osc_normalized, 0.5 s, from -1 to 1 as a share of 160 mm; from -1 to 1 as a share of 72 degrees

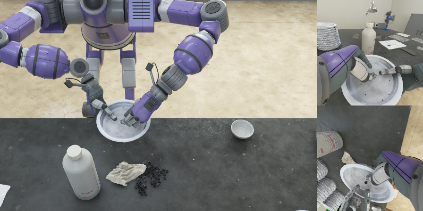R 535 93 100, 62 78 -10, 6 -18 -98, 0, tips 16 41 122, 21 55 125, 3 54 124, -11 52 121. L 553 137 131, -14 -63 -76, -95 31 -9, 8, tips 16 -30 124, 16 -63 125, 6 -44 74, -10 -40 66. Camera 1236 244 1003, -65 1 -76, 0 100 1

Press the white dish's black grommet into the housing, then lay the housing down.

[0.000, 0.000, 0.000, 0.000, 0.000, 0.000, 1.00, 0.000, 0.000, 0.000, 0.000, 0.000, 0.000, 0.000, 0.000, 0.000, 0.000, 0.000, 0.000, -0.021, 0.022, 0.071, 0.116, -0.213, -0.106, 0.82, 0.000, 0.000, 0.000, 0.000, 0.000, 0.000, 0.000, 0.000, 0.000, 0.000, 0.000, 0.000]
